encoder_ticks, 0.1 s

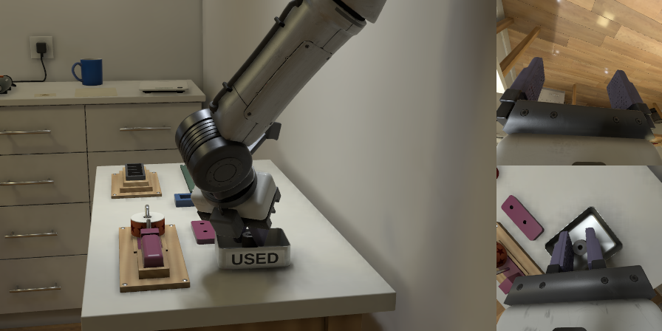R joints -14 75 -54 109 -17 -57 -49, 242 -527 43, 49 -44 -75, -67 -74 0, 21. L joints 36 -3 -51 92 28 -115 59, 443 -68 212, 0 0 -100, 0 100 0, 94. Torso joints 583. Camera -576 -236 344, 92 -32 -24, -33 -94 1
1890,2903,1439,3287,1857,1398,1488,21,2457,2009,1465,3091,2369,735,2722,94,583

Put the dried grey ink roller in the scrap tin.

1893,2891,1438,3271,1853,1405,1485,37,2457,2009,1465,3091,2369,736,2722,94,583
